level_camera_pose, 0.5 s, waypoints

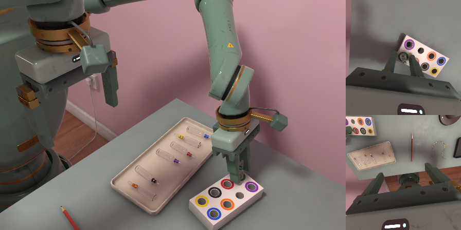R -133 295 359, 0 100 0, -62 0 -78, 110. L 149 515 446, 20 97 -17, -63 -1 -78, 34. Camera 561, 1 63 78, 100 -1 0
R467574340500600500438500422110 L537629362520597483437499422034

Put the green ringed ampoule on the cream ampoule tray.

L537625362520597483437499422013
